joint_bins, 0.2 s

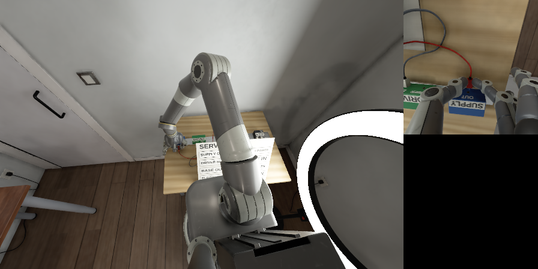R joints -4 57 29 110 -67 38 -21, 487 215 44, -1 -6 -100, 8 99 -6, 7, tips 0 -18 175, 30 95 176, 0 12 178, -30 94 176. Torso joints 885. Base. Camera 8 144 940, 52 -10 -85, -19 -98 0

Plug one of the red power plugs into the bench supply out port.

129 128 128 128 128 128 127 0 128 128 128 128 128 128 128 128 128 128 128 128 128 128 128 128
